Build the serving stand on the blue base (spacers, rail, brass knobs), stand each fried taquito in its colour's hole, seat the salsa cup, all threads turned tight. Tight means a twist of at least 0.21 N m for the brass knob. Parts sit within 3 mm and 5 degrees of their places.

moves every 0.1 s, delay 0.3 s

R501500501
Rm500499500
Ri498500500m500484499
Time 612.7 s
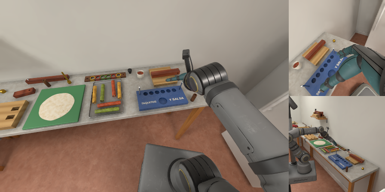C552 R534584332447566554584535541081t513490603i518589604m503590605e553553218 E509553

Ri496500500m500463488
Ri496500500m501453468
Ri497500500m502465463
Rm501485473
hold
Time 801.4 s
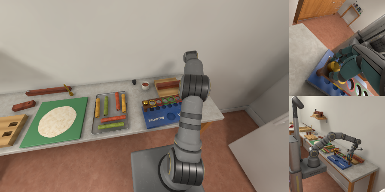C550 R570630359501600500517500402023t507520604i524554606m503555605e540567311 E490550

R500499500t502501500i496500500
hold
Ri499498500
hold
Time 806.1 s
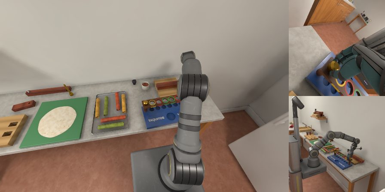C550 R569630359500600500531500405018t508523604i517554605m503553605e538565309 E490550

hold
Rt518531485i499481493
hold
Rt512524492i499485495m501492497
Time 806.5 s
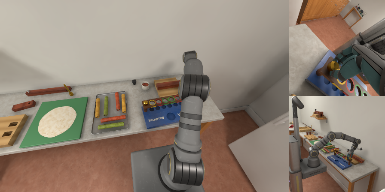C550 R569630359500600500522500402018t508523604i518555605m503553605e540567310 E490550

Rt505509498i499495498m500497499
Rt499499500i499500500m500501500
R501500500t500499500i500501500m500502500
Rt501498500i500502500m500502500
Rt501498500i500502500m500502500
Rt502495500i500506500m500506500
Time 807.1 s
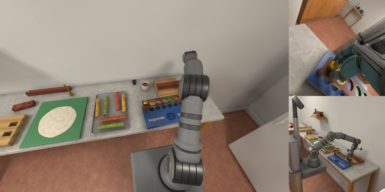C550 R569630359500600500521500402021t507522604i518556605m502554606e540567310 E490550

Rt505494500i500507500m501507500
Rt505496501i500504500
Rt503499501i499500500m501502500
Rt502501500i500499500
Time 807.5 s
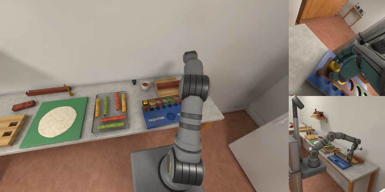C550 R569630359500600500521500402029t508518604i518560605m502559606e540567310 E490550

Rt501501500
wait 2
R500495500
R500489500
R500481500
R500476500
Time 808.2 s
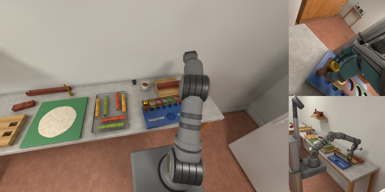C550 R569630359500600500521500402034t512516605i518562605m503562606e540567311 E490550

R500477500
R500483500
R500491500
hold
